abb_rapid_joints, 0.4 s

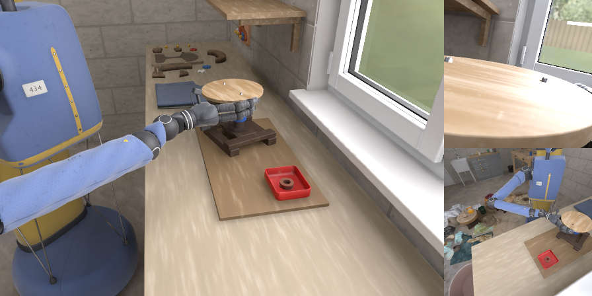R joints 78 28 -97 119 17 -23 153, 712 282 936, 42 90 8, 89 -43 15, 111, tips 0 -69 176, 15 76 177, -15 52 178. Torso joints 457. Base. Camera 1194 -609 1362, -45 73 -51, 85 52 -1
MoveAbsJ [78.2,28.5,-96.7,119.2,17.4,-23.4,152.7], vmax, fine, tool0;
g_MoveTo 110.6;
Set_thumb [0.0,-68.9,176.4];
Set_index [15.2,76.3,177.3];
Set_middle [-15.2,52.1,178.2];
Set_torso [456.9];
Set_base [0.0,0.0,0.0];

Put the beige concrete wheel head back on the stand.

MoveAbsJ [78.5,24.8,-96.3,116.3,16.5,-23.8,154.3], vmax, fine, tool0;
g_MoveTo 95.5;
Set_thumb [0.0,-61.3,178.1];
Set_index [15.2,64.6,179.1];
Set_middle [-15.2,52.3,178.3];
Set_torso [457.8];
